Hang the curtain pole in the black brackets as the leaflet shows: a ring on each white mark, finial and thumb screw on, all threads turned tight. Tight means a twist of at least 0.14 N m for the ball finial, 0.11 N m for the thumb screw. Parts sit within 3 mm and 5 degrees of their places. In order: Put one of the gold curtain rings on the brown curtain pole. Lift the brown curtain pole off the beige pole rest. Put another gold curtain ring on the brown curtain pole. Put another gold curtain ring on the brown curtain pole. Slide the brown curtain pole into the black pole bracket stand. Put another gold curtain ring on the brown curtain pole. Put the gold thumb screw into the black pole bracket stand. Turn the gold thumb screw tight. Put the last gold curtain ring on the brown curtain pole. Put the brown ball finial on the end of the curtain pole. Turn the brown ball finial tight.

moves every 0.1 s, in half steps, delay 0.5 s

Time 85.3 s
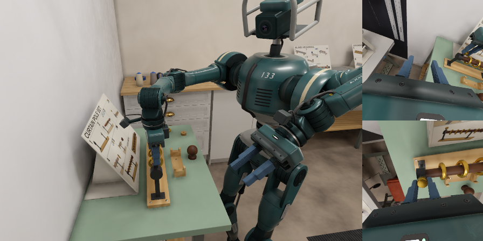C525 R478606400501600500495500600025e490560474 L531581352422557476470499595046e634504367

R498500501500588500500
R499500503501544502500
R499500503
hold
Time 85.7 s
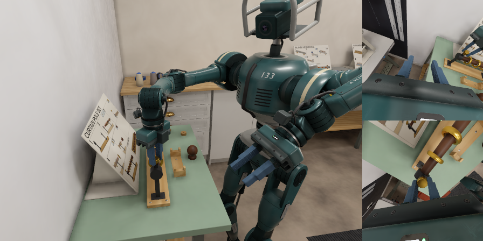C525 R478606400501600500570500571025e490560474 L531581352422557476470499595046e634504367

hold
R499500503500498500512
hold
hold
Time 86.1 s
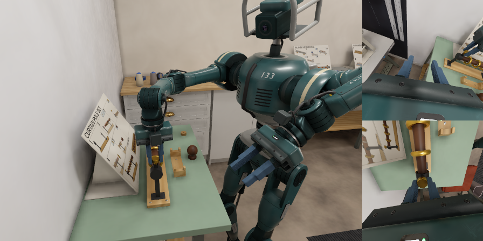C525 R478606400500600499596500528024e490560474 L531581352422557476470499595046e634504367

hold
R500500500500476500500
R500500500502432499500
R500500500502400499500
R502500499500390500500
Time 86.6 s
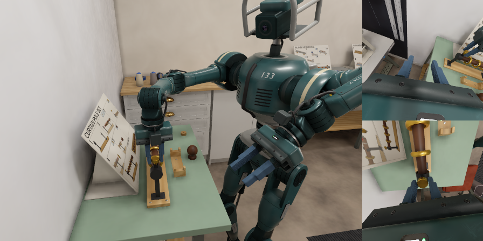C525 R478606400500600499596500528036e490560474 L531581352422557476470499595046e634504367

R500500500500390500500
R500500500500388500500
R500500500500388500500
R500500500502390499500
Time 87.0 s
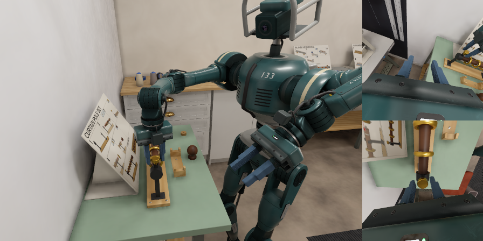C525 R478606400501600499587500550036e490560474 L531581352422557476470499595046e634504367

R500500500502388499500
R500500500500388500500
R498500501500390500500
R500500500500390500500
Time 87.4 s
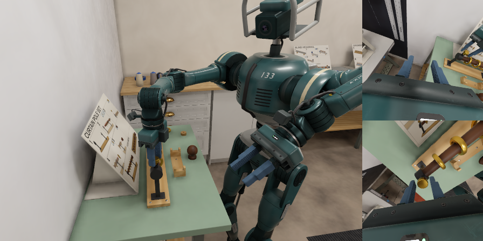C525 R478606400500600499522501597036e490559474 L531581352422557476470499595046e634504367

R501500497502388499500
R499500498502388499500
R500500500499388498500
R499500503499388498500
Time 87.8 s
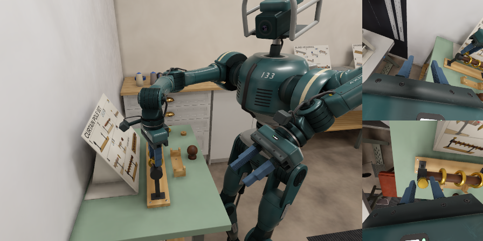C525 R478606400500600499435501576036e490558474 L531581352422557476470499595046e634504367

R500500500500390500500
R502500499500390500500
R502500499502390499500
R498500501502388499500
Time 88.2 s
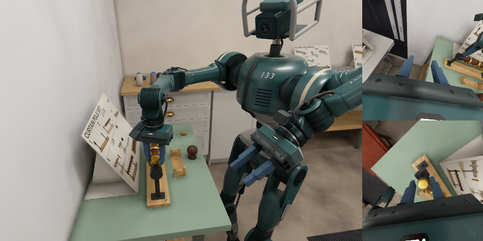C525 R478606400500600500401500514036e490558474 L531581352422557476470499595046e634504367

R500500500500388500500
R500500500500390500500e499506498
R500498500502390499500
R500500500502388499500
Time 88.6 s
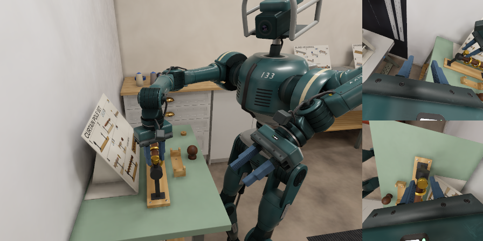C525 R478606400500600499423500437036e490557474 L531581352422557476470499595046e634504367

R500500500500388500500
R500500500500388500500
R500500500500414500500
R500500500502458499500
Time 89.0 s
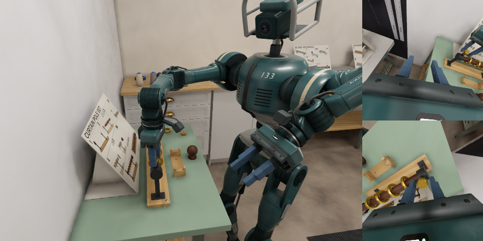C525 R478606400500600499494499400036e490557474 L531581352422557476470499595046e634504367

hold
hold
hold
R500500500500500500484
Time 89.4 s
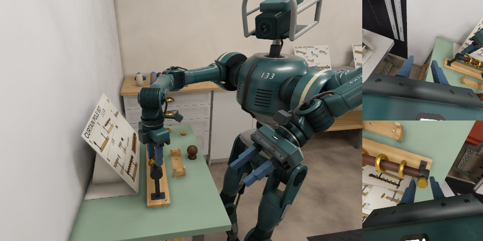C525 R478606400500600499576499435036e490557474 L531581352422557476470499595046e634504367

hold
hold
hold
R500500500
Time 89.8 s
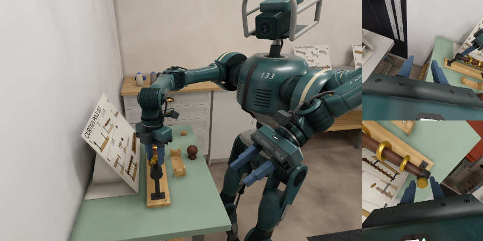C525 R478606400500600500582500443036e490557474 L531581352422557476470499595046e634504367

R500500500498500501494
R500500500498524501500
R500500500500568500500
R500500500500600500500
R500500500498610501500
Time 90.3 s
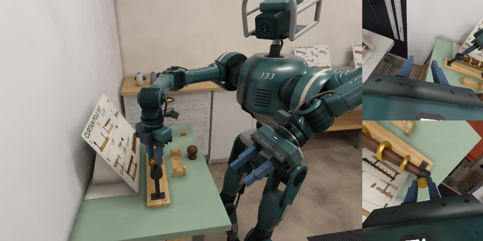C525 R478606400500600500582500443025e490557474 L531581352422557476470499595046e634504367

R500500500498612501500
R500500500498612501500
R500500500498612501500
R501500497498610501500
